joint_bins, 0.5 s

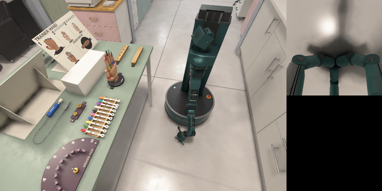R joints -19 15 48 -40 -77 -64, 410 41 -1, 0 0 -100, -12 99 0, 10, tips 0 -9 136, 12 7 135, -15 9 135. Torso joints 66. Base. Camera 1053 9 1556, -54 -30 -79, -41 91 -7

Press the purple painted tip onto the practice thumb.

128 119 157 131 112 115 0 128 128 128 128 128 128 128 128 128 128 128 128 128
